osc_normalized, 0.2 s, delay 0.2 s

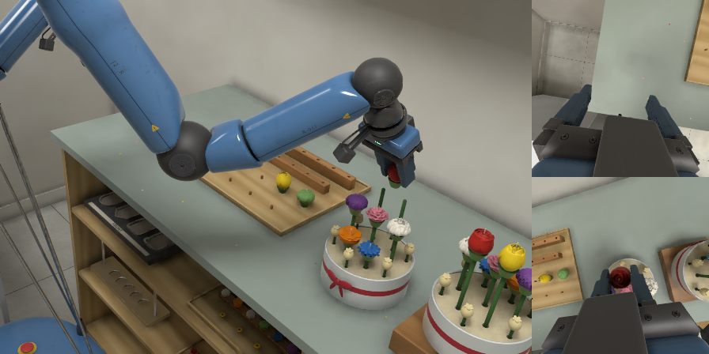R 526 -568 231, 50 -4 -87, -9 -100 -1, 34. L 400 238 194, 41 3 -91, -2 -100 -4, 94. Base. Camera -297 -1005 739, 63 58 -52, 71 -70 8

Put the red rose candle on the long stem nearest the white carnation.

[0.000, -0.018, -0.022, 0.000, 0.000, 0.000, 0.48, 0.000, 0.000, 0.000, 0.000, 0.000, 0.000, -1.00, 0.000, 0.000, 0.000]
